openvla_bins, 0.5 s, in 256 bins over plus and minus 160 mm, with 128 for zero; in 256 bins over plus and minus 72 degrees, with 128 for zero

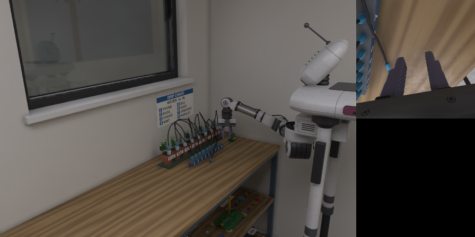R 314 120 1920, 0 99 12, 100 1 -9, 30. Base. Camera 1660, -3 -96 -28

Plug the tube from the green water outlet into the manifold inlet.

73 167 100 94 162 150 69 128 128 128
